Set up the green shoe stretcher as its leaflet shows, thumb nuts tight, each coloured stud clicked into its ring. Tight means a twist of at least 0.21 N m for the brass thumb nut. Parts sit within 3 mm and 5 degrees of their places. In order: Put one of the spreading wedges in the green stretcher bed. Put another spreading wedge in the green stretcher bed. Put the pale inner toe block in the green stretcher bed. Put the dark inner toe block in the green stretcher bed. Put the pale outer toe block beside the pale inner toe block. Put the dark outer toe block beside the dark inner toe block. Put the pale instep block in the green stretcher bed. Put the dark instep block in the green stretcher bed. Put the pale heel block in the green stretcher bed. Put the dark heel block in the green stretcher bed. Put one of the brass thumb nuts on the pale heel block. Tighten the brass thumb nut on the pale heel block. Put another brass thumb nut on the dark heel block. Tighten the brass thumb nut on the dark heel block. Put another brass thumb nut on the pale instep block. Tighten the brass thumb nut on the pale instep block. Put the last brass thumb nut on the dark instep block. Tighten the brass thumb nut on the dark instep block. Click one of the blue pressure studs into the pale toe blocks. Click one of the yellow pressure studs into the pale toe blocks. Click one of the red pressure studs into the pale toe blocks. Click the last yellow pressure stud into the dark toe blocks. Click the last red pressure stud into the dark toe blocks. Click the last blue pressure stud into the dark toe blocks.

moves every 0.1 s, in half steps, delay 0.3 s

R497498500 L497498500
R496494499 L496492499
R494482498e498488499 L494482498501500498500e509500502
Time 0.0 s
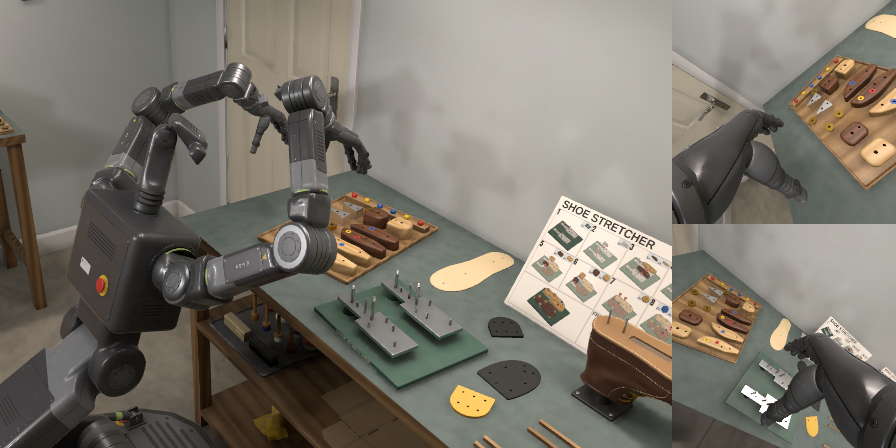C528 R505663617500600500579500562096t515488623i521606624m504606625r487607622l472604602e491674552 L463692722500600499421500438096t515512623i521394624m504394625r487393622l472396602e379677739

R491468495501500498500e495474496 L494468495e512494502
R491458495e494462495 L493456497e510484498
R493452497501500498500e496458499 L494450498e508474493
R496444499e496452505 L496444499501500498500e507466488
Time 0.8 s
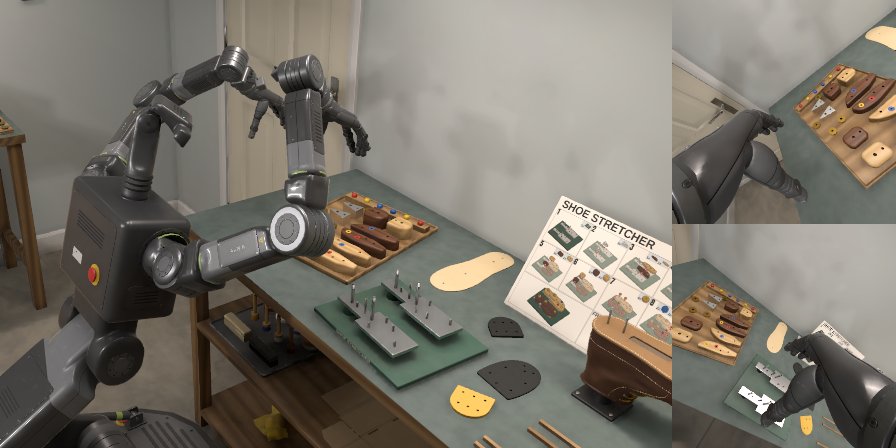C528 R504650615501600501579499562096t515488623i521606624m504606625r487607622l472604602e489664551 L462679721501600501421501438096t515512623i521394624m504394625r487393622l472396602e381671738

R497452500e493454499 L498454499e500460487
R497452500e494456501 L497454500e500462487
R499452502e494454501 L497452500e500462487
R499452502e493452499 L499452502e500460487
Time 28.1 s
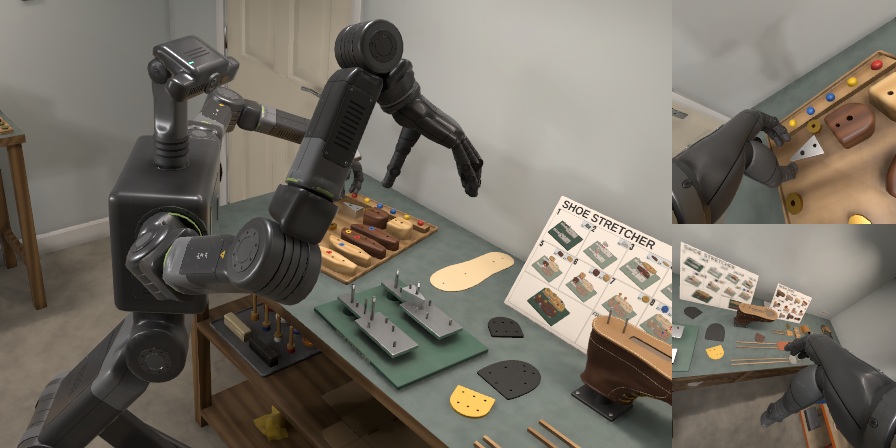C528 R536609493500600500600500505096t515488623i521606624m504606625r487607622l472604602e483622452 L519735743500600500435500424035t515478624i524429625m506428625r490460566l478461559e432661701

L504496495
hold
hold
hold
L506504492
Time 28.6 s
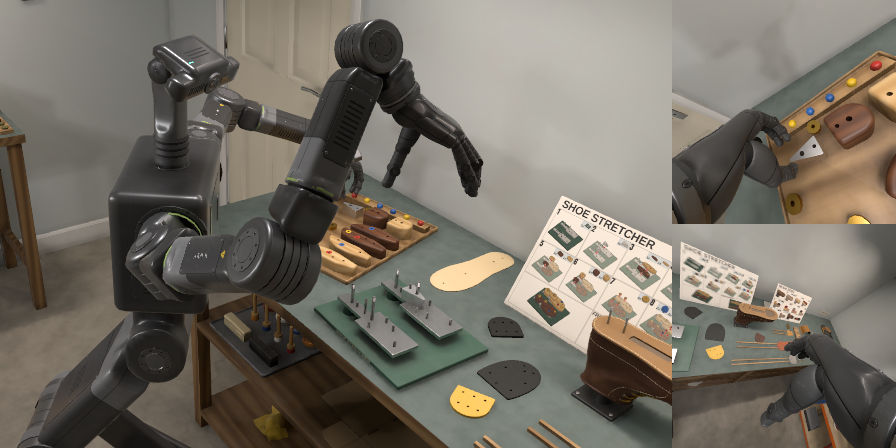C528 R536609493500600500600500505096t515488623i521606624m504606625r487607622l472604602e483622453 L520735743500600500435500424035t515478624i524429625m506428625r490460566l478461559e433661701

L514512486
L517522483
L515528484
L510530490
L504530495
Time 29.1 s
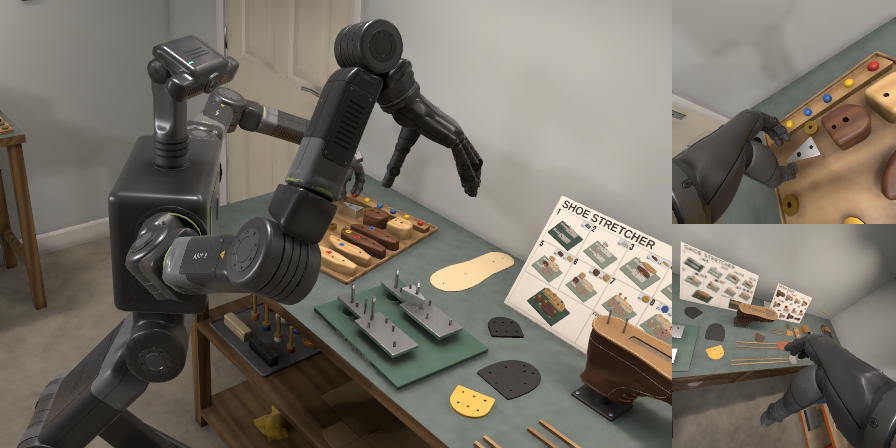C528 R536609493500600500600500505096t515488623i521606624m504606625r487607622l472604602e483622453 L521736742500600500435500424035t515478624i524429625m506428625r490460566l478461559e434661701

L498524499
L500520497
hold
hold
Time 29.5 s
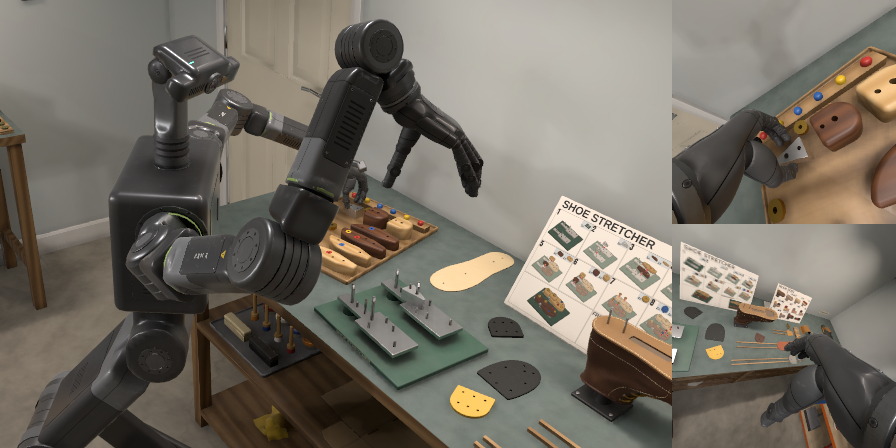C528 R536609493500600500600500505096t515488623i521606624m504606625r487607622l472604602e483622453 L523743740500600500435500424035t515478624i524429625m506428625r490460566l478461559e438663701

L498498499
hold
hold
hold
Lt500498500i500502500m500502500
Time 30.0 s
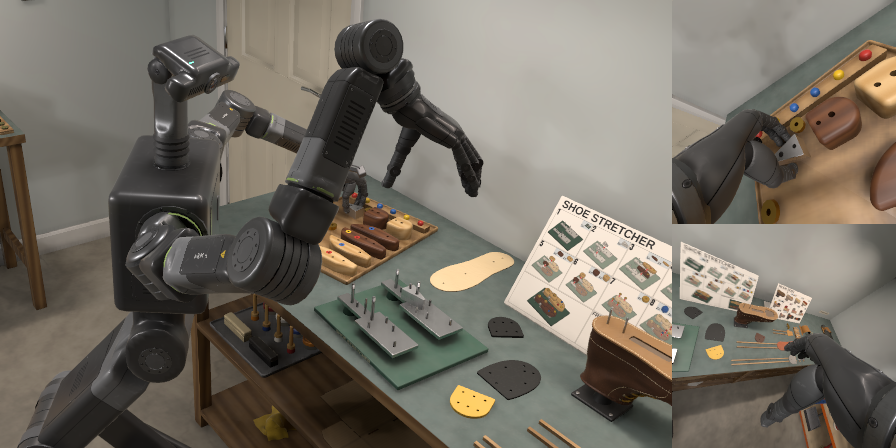C528 R536609493500600500600500505096t515488623i521606624m504606625r487607622l472604602e483622453 L523745740500600500435500424035t515478624i524429625m506428625r490460566l478461559e439663701

Lt500495500i500504500m500505500
Li500504500
Lt500496500i500504500m500505500
Lt500496500i500504500m500505500
L500496497i500505500m500505500
Lt500501500i500499500m500505500
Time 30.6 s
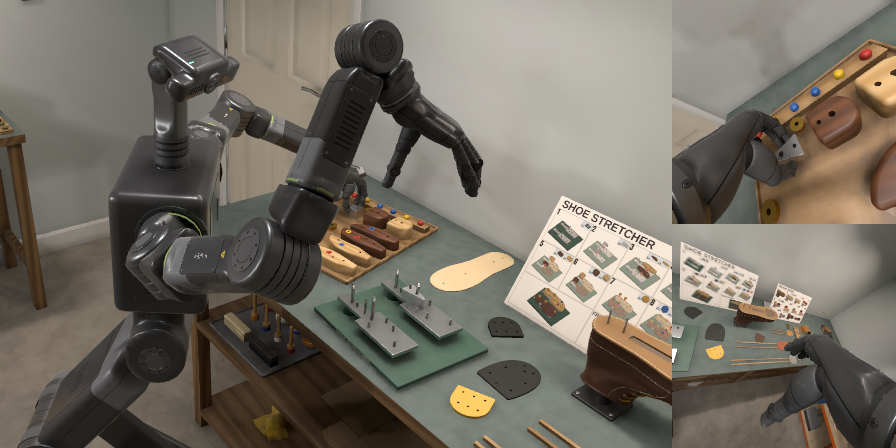C528 R536609493500600500600500505096t515488623i521606624m504606625r487607622l472604602e483622453 L523745740500600500435500424027t515475624i524432625m506432625r490460566l478461559e439663701

Li500499500m500505500
Lt500496499i500503499m500501499
Lt501485497i499508499m500504498r500500498l501500498
Lt502477493i499512497m500507496r500500497
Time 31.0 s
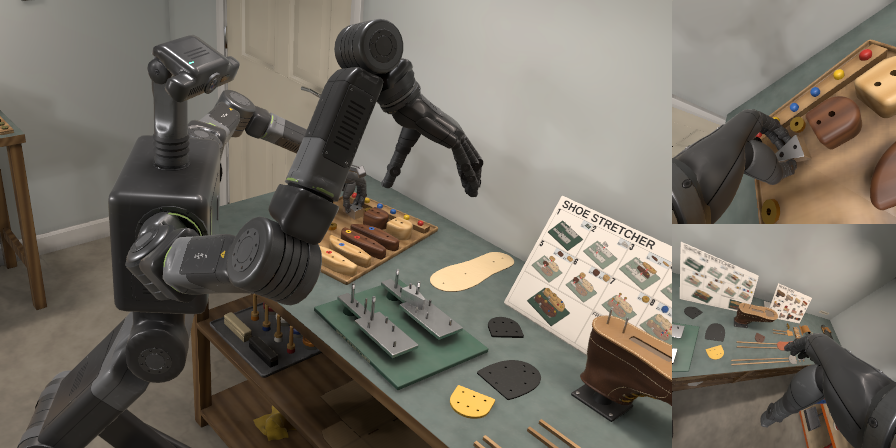C528 R536609493500600500600500505096t515488623i521606624m504606625r487607622l472604602e483622453 L523745740500600500435500424022t515473625i524434626m506438625r490460566l478461559e439663701

Lt502476493i498512497m500509496l501499497
L500492497i498513496m500510496r500500497
L500470497500502500500t503478493r500500497l501500498
L501440496500504500500l500500498
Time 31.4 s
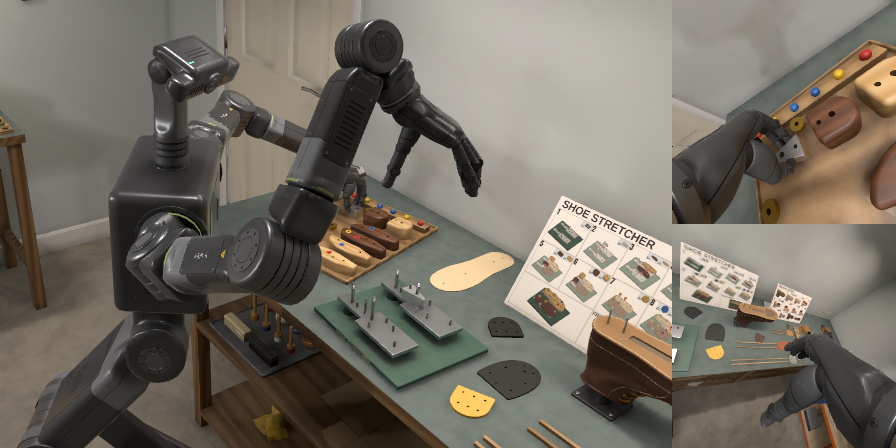C528 R536609493500600500600500505096t515488623i521606624m504606625r487607622l472604602e483622453 L523745740500600500435500424019t515471624i524435626m506439625r490460564l479461558e439663701

L501406483500510500500r500500497l500500498
L501388467500520500500
L501388442500538500500r500499497l500499498
L503398417500556500500
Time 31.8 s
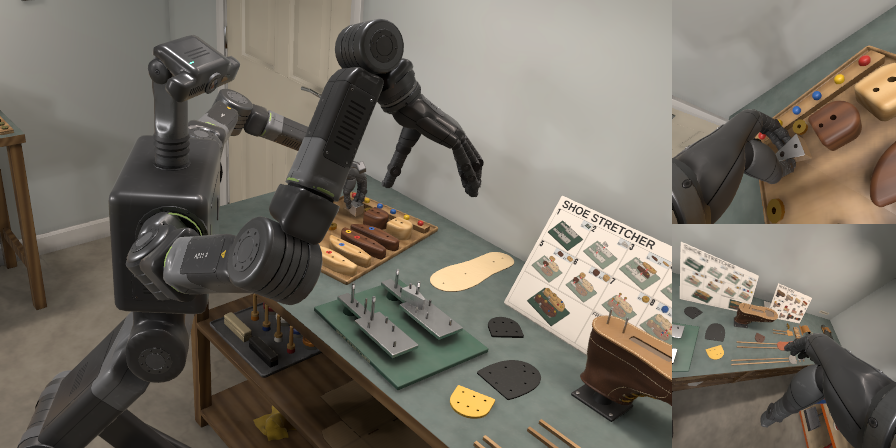C528 R536609493500600500600500505096t515488623i521606624m504606625r487607622l472604602e483622453 L523740740500600500434500425018t515470624i524435626m507439625r490460561l479460555e437662701

L504426400500566500500
L505452391500572500500r500499498l500499498
L505476389499574502500
L505488389499574502500
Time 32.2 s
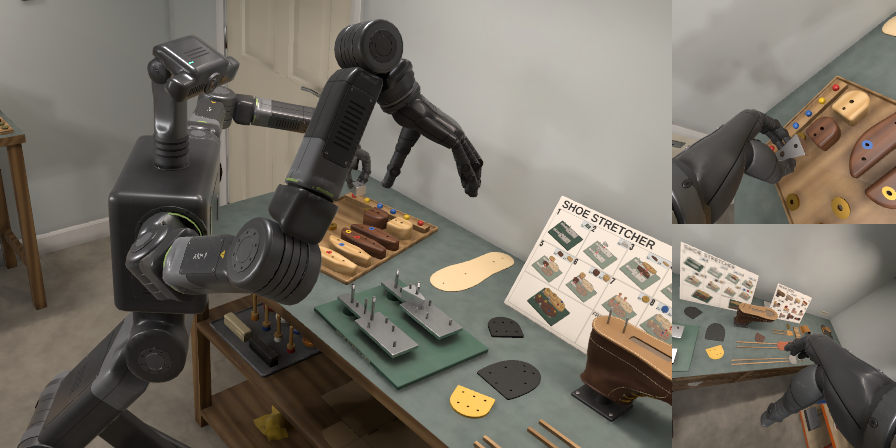C528 R536609493500600500600500505096t515488623i521606624m504606625r487607622l472604602e483622452 L524720729500600500419500442018t515470624i524436626m507439625r490459558l479459553e427659701

L505496389499574502500r499499499
L505500389498574499500
L506500387498574499500
L505500389497572500500
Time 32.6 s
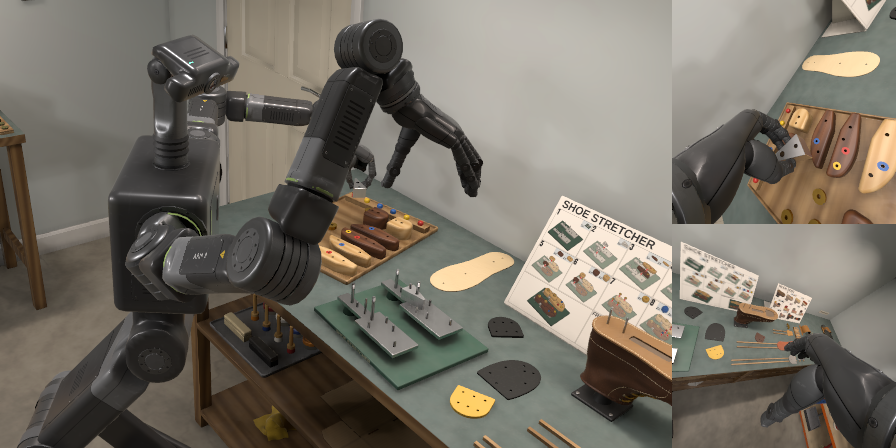C528 R536609493500600500600500505096t515488623i521606624m504606625r487607622l472604602e483622453 L525713706500600501400500494018t515470624i524436626m507439625r490458556l478458551e423658701

L505500389499574502500
L504500390499574502500
L505498391500572500500
L505498391500572500500e568500496
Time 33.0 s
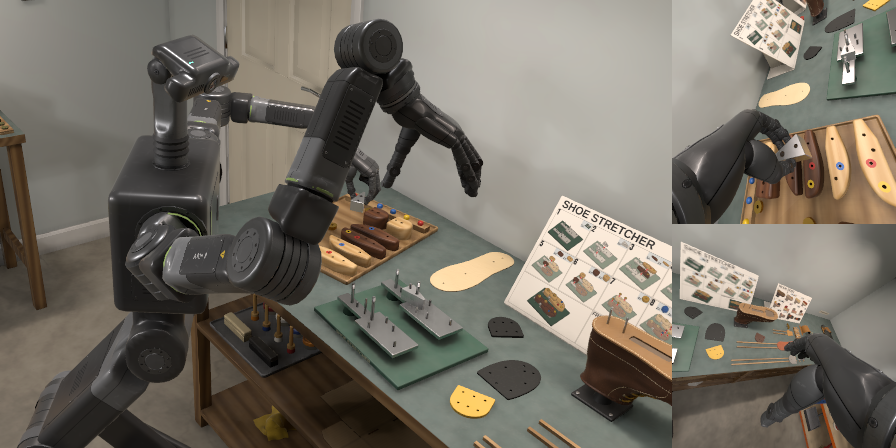C528 R536609493500600500600500505096t515488623i521606624m504606625r487607622l472604602e483622453 L526713687500600500407500537018t515470624i524435626m507439625r490458556l478458551e427658701

L504498390499572502500e576496492
L504498390499574502500e584496485
L505498391500572500500e592498479
L505496391500572500500e598502471
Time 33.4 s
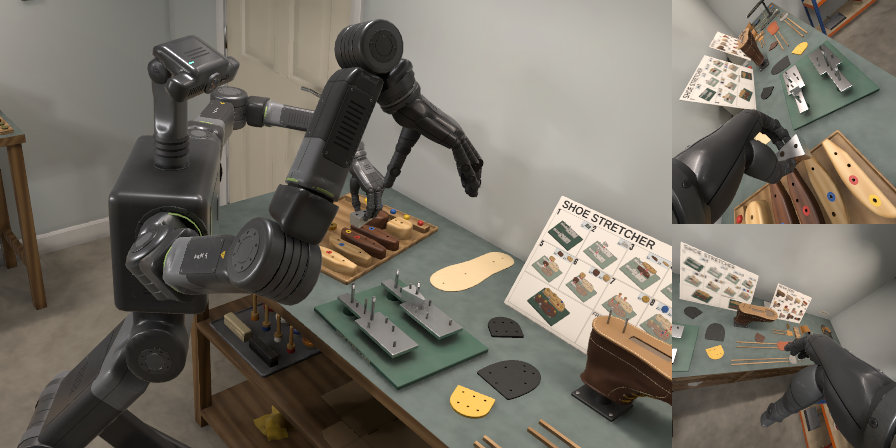C528 R536609493500600500600500505096t515488623i521606624m504606625r487607622l472604602e483622452 L527713665500600501437500577018t515470624i524435626m507439625r490458556l478458551e438659701

L504498393500572500500e599504464
L503498392499574502500e605506453
L503498392499572502500e604504445
L504498390499572502500e604504435
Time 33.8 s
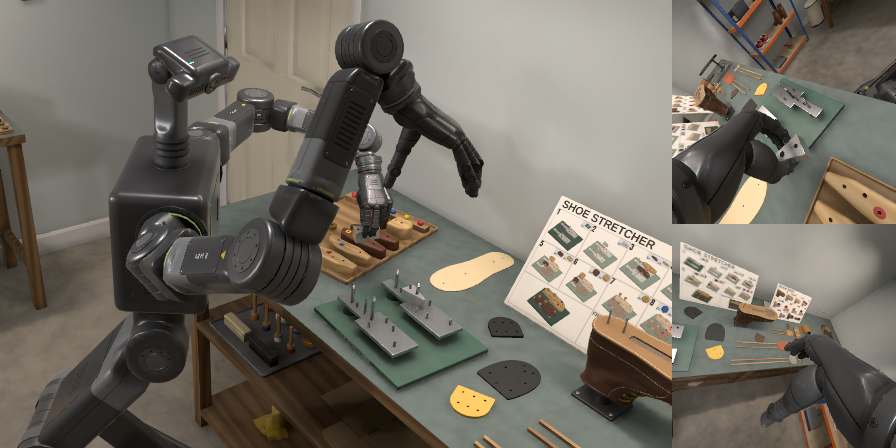C528 R536609492500600500600500505096t515488623i521606624m504606625r487607622l472604602e483622453 L528713641500600501488499599018t515470624i524436626m507439625r490458556l478458551e461659695

L504498393500570500500e603504424
L504496393498572499500e598502414
L503498394498572499500t504478493r500499500e594504403
L502504399500568500500e586506397
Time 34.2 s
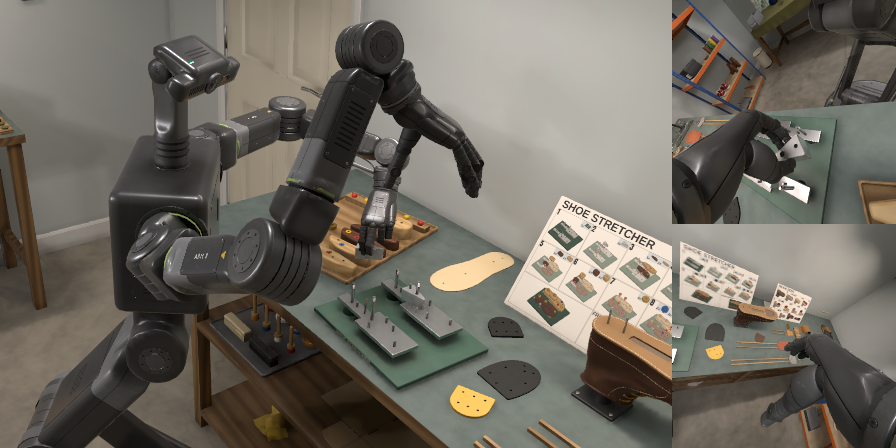C528 R536609492500600500600500505096t515488623i521606624m504606625r487607622l472604602e483622453 L529713622500600500532500595018t515470624i524436626m507439625r490458556l478458551e477660686

L500516420500552500500e562510414
L500526446500536500500
L497522475500518500500
hold
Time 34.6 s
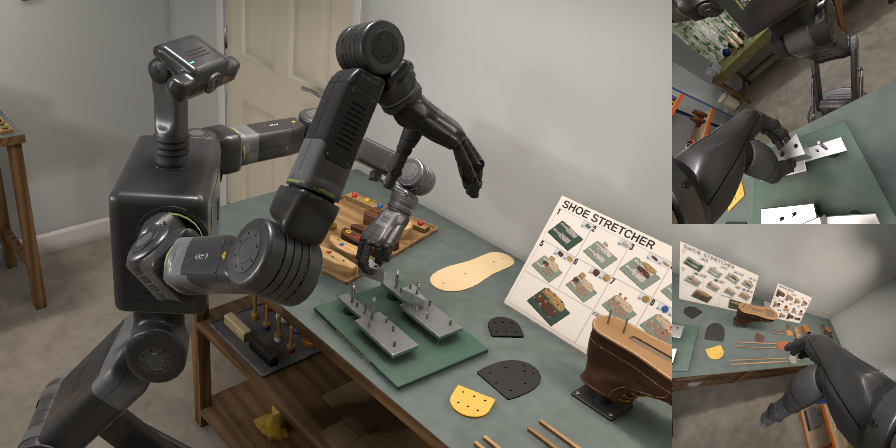C528 R537610492500600500600500505096t515488623i521606624m504606625r487607622l472604602e483622452 L530714598500600500576500565018t516470624i524435626m507439625r490457556l478458551e499661663

hold
hold
hold
hold
